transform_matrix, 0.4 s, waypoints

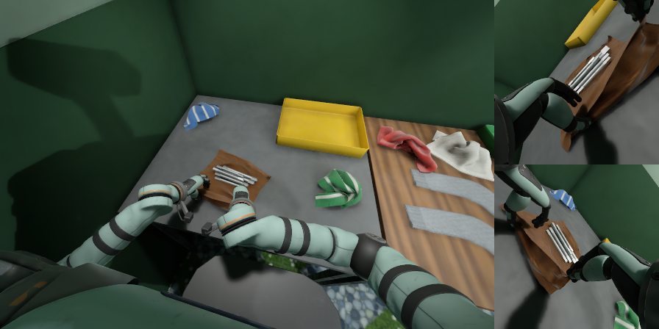R 332 108 862, 14 3 -99, 97 21 14, 0, tips 11 39 105, 18 40 105, 3 37 105. L 362 257 814, 17 -4 -99, -96 21 -17, 33, tips 12 -16 104, 18 -62 105, 3 -62 105. Base. Head 14 49. Camera 120 21 1381, 56 16 -81, 25 -97 -2
right matrix: -0.209 0.968 0.135 0.332 0.978 0.207 0.031 0.108 0.002 0.139 -0.990 0.862; gripper: 0.000; thumb: 0.011 0.039 0.105; index: 0.018 0.040 0.105; middle: 0.003 0.037 0.105
left matrix: -0.210 -0.964 0.166 0.362 -0.978 0.206 -0.040 0.257 0.004 -0.170 -0.985 0.814; gripper: 0.033; thumb: 0.012 -0.016 0.104; index: 0.018 -0.062 0.105; middle: 0.003 -0.062 0.105
base: 0.000 0.000 0.000
head: 0.250 0.848

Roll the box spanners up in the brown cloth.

right matrix: -0.209 0.970 0.123 0.331 0.978 0.207 0.027 0.108 0.001 0.126 -0.992 0.862; gripper: 0.001; thumb: 0.018 0.074 0.084; index: 0.014 0.017 0.091; middle: 0.005 0.026 0.098
left matrix: -0.201 -0.967 0.156 0.362 -0.980 0.197 -0.037 0.257 0.006 -0.160 -0.987 0.806; thumb: 0.013 -0.016 0.104; index: 0.018 -0.063 0.105
base: 0.001 0.000 0.000
head: 0.248 0.848
